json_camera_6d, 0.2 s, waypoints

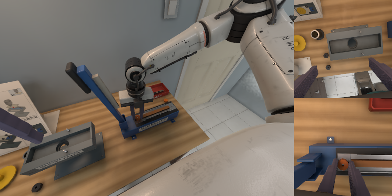R -48 92 492, -4 69 72, 96 -16 21, 26. L -338 119 225, 0 68 73, 91 -30 28, 128. Base. Head -24 47. Camera 517, 0 -68 -73
{"right": {"position": [-0.048, 0.092, 0.492], "rotation": [-0.266, -0.703, 0.660, 0.963, -0.164, 0.213], "gripper": 0.026}, "left": {"position": [-0.338, 0.119, 0.225], "rotation": [-0.406, -0.669, 0.623, 0.914, -0.298, 0.277], "gripper": 0.128}, "base": [0.000, 0.000, 0.000], "head": [-0.418, 0.822]}

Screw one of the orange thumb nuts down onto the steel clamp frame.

{"right": {"position": [-0.047, 0.092, 0.492], "rotation": [0.209, -0.699, 0.684, 0.977, 0.179, -0.116], "gripper": 0.000}, "left": {"position": [-0.338, 0.119, 0.225], "rotation": [-0.406, -0.669, 0.623, 0.914, -0.298, 0.277], "gripper": 0.128}, "base": [0.000, 0.000, 0.000], "head": [-0.420, 0.820]}
